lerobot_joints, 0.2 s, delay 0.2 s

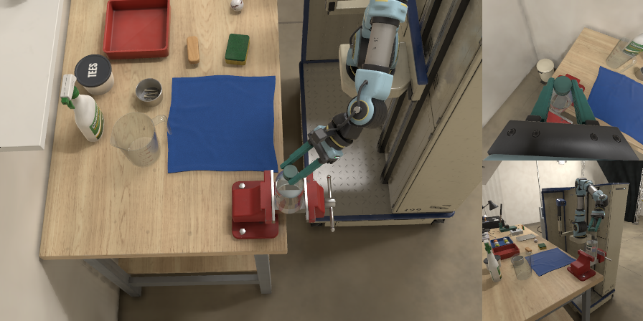R joints 8 -3 -6 120 -60 44 -89, 580 -389 279, 31 -70 -64, -92 -40 -1, 33. Torso joints 643. Camera 1110 -425 1612, -39 -6 -92, 1 100 -6
{"j1.pos": 7.8, "j2.pos": -2.6, "j3.pos": -6.5, "j4.pos": 120.2, "j5.pos": -60.4, "j6.pos": 44.2, "j7.pos": -89.0, "grip.pos": 42, "t1.pos": 642.8}

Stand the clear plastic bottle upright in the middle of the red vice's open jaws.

{"j1.pos": 7.9, "j2.pos": -2.3, "j3.pos": -6.4, "j4.pos": 121.0, "j5.pos": -61.5, "j6.pos": 43.7, "j7.pos": -87.5, "grip.pos": 0, "t1.pos": 642.9}
